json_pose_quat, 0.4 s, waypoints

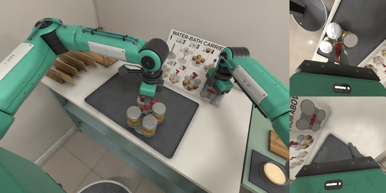R 743 -179 145, 0 0 -100, -71 -70 0, 71. L 515 23 195, 0 1 -100, 94 33 0, 15. Base. Camera 216 -126 628, 55 30 -77, 54 -84 6
{"right": {"position": [0.743, -0.179, 0.145], "rotation": [0.000, -0.922, 0.387, 0.001], "gripper": 0.071}, "left": {"position": [0.515, 0.023, 0.195], "rotation": [0.004, -0.580, -0.815, -0.003], "gripper": 0.015}, "base": [0.000, 0.000, 0.000]}

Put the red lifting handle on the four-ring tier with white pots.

{"left": {"position": [0.515, 0.024, 0.194], "rotation": [0.001, -0.711, -0.704, 0.000], "gripper": 0.009}}
